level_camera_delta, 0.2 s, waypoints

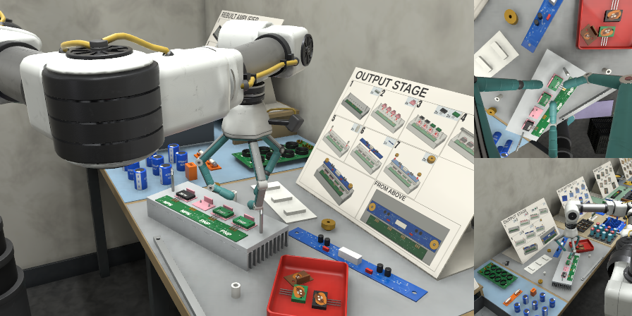R 16 396 752, 1 100 0, -70 0 -72, 43, tips 0 -27 167, 24 14 167, -24 14 167. Base. Camera 1246, 0 36 93, 100 0 0

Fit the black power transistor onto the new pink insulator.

R497485516500500500501t500500500i500500500m500500500 B500499500
